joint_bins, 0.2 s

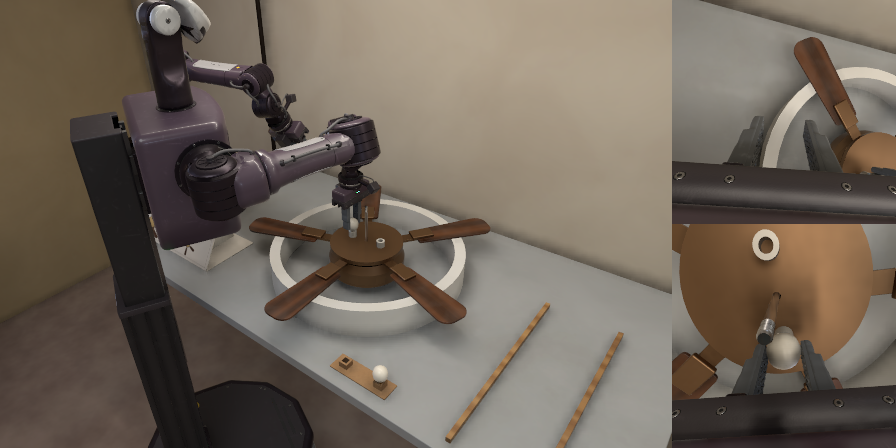R joints 94 -5 -109 72 -72 9 53, 477 77 151, 0 1 -100, -91 -41 0, 34. L joints 137 81 -132 138 -75 -23 -5, 436 319 284, 53 13 -84, 48 -86 17, 41. Torso joints 741. Base. Camera -54 -1084 944, 33 78 -53, 91 -41 -4

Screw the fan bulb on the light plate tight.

128 128 128 127 128 128 128 113 128 128 128 128 128 128 128 94 128 128 128 128
